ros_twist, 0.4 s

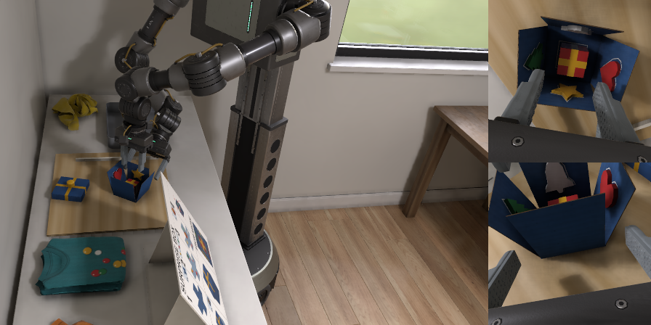R 437 -57 54, 80 29 -53, 34 -94 0, 110. L 496 -29 124, 5 1 -100, 29 -96 0, 52. Base. Camera 1304 975 1040, -68 -48 -56, -65 75 14

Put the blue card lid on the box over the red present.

right_twist: {linear: {x: 0.000, y: 0.000, z: 0.000}, angular: {x: 0.00, y: 0.00, z: 0.00}}
right_gripper: {position: 0.110}
left_twist: {linear: {x: -0.014, y: 0.044, z: 0.051}, angular: {x: 0.08, y: -0.41, z: -0.54}}
left_gripper: {position: 0.052}
cmd_vel: {linear: {x: 0.000, y: 0.000}, angular: {z: 0.000}}
